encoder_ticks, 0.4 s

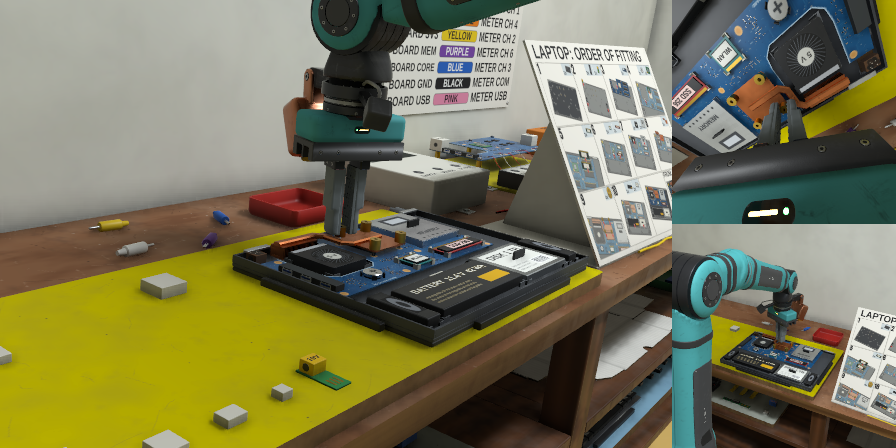R joints 11 0 111 0 69 27, 625 -114 856, 0 0 -100, 62 78 0, 11. Camera 317 675 1086, 36 -90 -27, -91 -39 10
2178,2048,3310,2047,2834,2356,11

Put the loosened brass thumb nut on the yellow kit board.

2177,2046,3309,2045,2836,1703,0
